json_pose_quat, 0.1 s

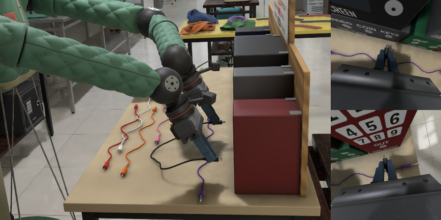R 865 -530 75, 49 0 -87, -1 -100 0, 11. L 863 -271 75, 50 1 -87, 1 -100 0, 11. Base. Camera 947 -1604 567, -16 93 -32, 99 15 -7
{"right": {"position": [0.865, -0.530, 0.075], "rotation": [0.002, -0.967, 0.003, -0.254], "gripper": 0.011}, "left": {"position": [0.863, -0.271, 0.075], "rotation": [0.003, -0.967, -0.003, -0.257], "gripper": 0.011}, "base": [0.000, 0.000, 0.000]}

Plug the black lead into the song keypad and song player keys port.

{"right": {"position": [0.874, -0.533, 0.062], "rotation": [0.002, -0.966, -0.001, -0.259], "gripper": 0.000}, "left": {"position": [0.873, -0.273, 0.062], "rotation": [0.001, -0.966, 0.000, -0.260], "gripper": 0.000}}
